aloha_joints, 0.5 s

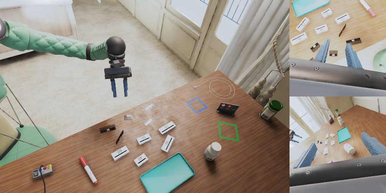R joints 24 41 -4 114 -91 52 -12, 795 -302 227, 62 77 -12, 73 -63 -28, 110. L joints 38 45 -18 120 -102 88 -30, 727 248 185, 36 -57 -74, -93 -29 -22, 40. Torso joints 554. Camera 969 -248 840, -16 62 -77, 94 34 8
[0.658, 0.784, -0.308, 2.091, -1.787, 1.529, -0.527, 0.36, 0.427, 0.716, -0.065, 1.986, -1.595, 0.907, -0.209, 1.00, 0.554]

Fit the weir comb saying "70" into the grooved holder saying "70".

[0.830, 0.656, -0.565, 1.917, -1.797, 1.723, -0.625, 0.36, 0.426, 0.716, -0.064, 1.988, -1.594, 0.907, -0.209, 1.00, 0.554]
